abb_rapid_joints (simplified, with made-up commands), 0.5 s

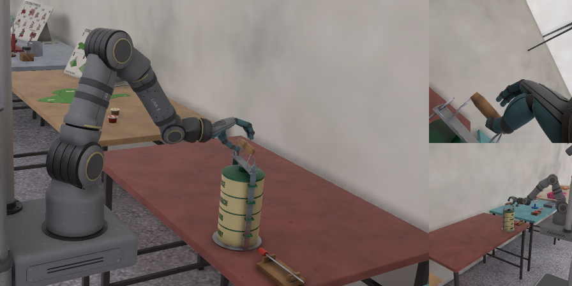R joints -31 16 -12 126 41 -53 -23, 570 74 1065, 72 -18 -67, 66 -13 74, 36, tips 13 15 105, 18 64 106, 3 63 105. Torso joints 574. Base. Camera -413 -1247 1589, 53 79 -31, 84 -54 8
MoveAbsJ [-31.0,16.4,-12.0,126.4,41.4,-52.8,-22.6], v10, fine, tool0;
g_MoveTo 35.7;
Set_thumb [12.7,15.1,104.5];
Set_index [17.5,63.7,105.5];
Set_middle [3.0,63.1,105.5];
Set_torso [574.5];
Set_base [0.0,0.0,0.0];

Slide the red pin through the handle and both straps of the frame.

MoveAbsJ [-23.6,8.2,-17.2,137.0,20.0,-51.6,-10.1], v150, fine, tool0;
Set_thumb [12.6,14.3,104.5];
Set_index [17.4,63.1,105.5];
Set_middle [3.1,63.2,105.4];
Set_base [0.0,0.1,0.0];
